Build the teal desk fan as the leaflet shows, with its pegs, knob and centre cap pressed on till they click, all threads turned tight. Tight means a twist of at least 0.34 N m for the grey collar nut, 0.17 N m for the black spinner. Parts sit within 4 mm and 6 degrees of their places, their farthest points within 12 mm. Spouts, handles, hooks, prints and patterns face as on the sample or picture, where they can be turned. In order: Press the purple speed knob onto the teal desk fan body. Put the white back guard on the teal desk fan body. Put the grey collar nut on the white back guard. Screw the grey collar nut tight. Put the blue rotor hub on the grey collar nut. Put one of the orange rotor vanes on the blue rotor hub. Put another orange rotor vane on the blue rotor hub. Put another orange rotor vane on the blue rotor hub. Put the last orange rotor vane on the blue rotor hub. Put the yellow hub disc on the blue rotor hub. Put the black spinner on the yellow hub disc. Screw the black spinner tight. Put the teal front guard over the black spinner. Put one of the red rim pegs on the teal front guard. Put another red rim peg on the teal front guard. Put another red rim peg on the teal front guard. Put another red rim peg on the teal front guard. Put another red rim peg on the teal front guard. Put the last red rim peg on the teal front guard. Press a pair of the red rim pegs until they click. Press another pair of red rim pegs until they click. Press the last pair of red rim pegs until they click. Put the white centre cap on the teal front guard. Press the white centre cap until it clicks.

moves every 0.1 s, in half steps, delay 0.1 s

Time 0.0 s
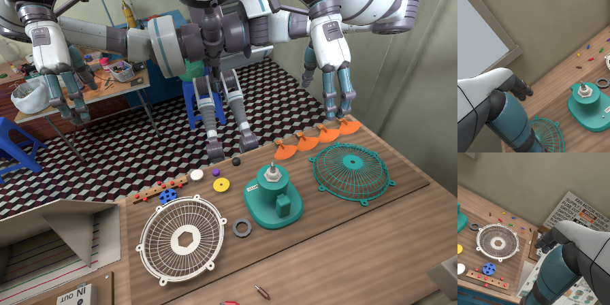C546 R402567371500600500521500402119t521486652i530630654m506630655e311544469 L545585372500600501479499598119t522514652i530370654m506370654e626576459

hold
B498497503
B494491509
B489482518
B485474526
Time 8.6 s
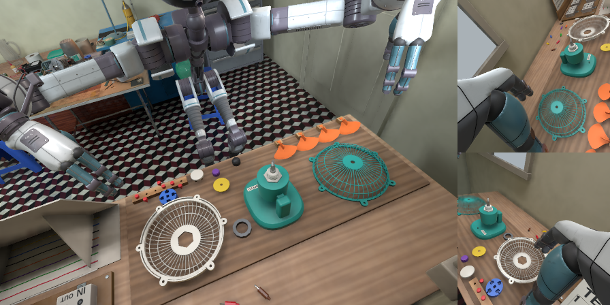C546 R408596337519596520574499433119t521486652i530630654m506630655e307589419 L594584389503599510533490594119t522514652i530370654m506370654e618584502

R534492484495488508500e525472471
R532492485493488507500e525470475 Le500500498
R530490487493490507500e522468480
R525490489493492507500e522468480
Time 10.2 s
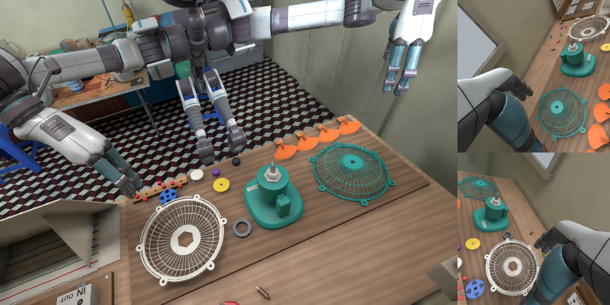C546 R422587327496600508586508450119t521486652i530630654m506630655e323564407 L594584389503599510533490594119t522514652i530370654m506370654e618584502

R501490494497498506500
R502490496498498504500
R500494496498498504500e506490499
R500494496e504486502
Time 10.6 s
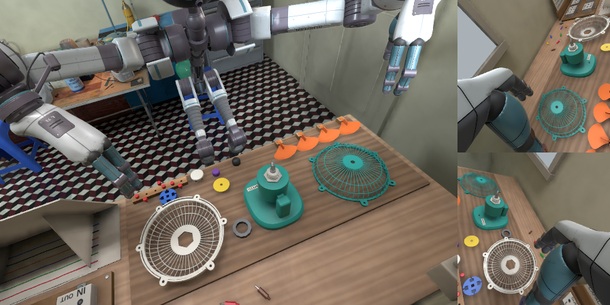C546 R422585326492600506586510451119t521486652i530630654m506630655e325560407 L594584389503599510533490594119t522514652i530370654m506370654e618584502

hold
R500496500
R498500500500500502500
hold
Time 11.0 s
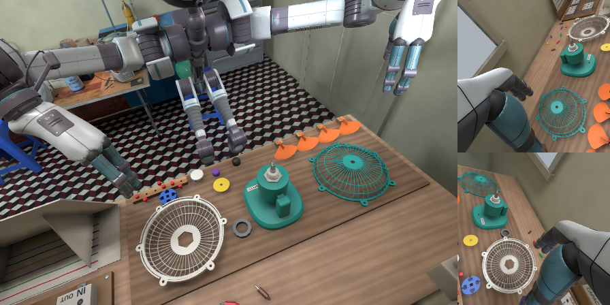C546 R422584325491599505586510451119t521486652i530630654m506630655e326558407 L594584389503599510533490594119t522514652i530370654m506370654e618584502

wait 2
Rm500499500
Ri497500500m500482500
Ri494500500m500450485
Ri493500499m502433457
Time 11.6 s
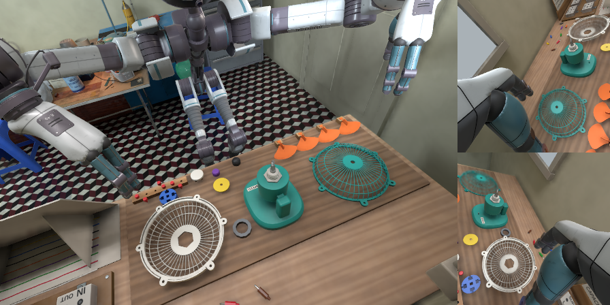C546 R422584325491599505586511451119t521486652i529630654m506626655e326558407 L594584389503599510533490594119t522514652i530370654m506370654e618584502

Ri494500499m503445442
Rm503473454
hold
hold
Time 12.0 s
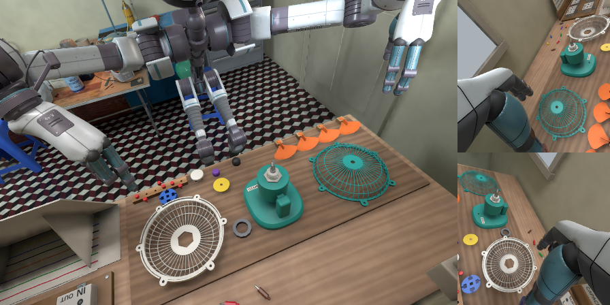C546 R422584325491599505586511451086t521486652i522629653m508556600e326558407 L594584389503599510533490594119t522514652i530370654m506370654e618584502

Rm500500498
R502504502500498500500t500502501i500491502
R511512511496492500500t500505501i500488502e496514498 L500502498498500500500
R522526523494482499500t500508501i500486501e493536493 L498504498
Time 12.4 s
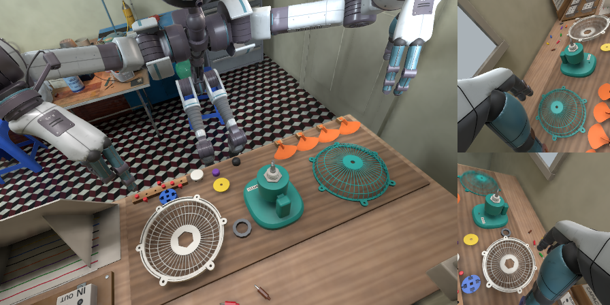C546 R422585326491599505587511452082t521487652i521625654m509555593e326558407 L594584389503599510533490594119t522514652i530370654m506370654e618584502

R536546540490470499500t500511501i500488500e489554491 L496506498496502502500
R547562551488460499500t500512501i500489500e489554493 L494508495496502502500
R554570560486452498500i500489498e488540499 L493510493494502503500
R555570562484450498500t500505498i501489492 L493512493494502503500
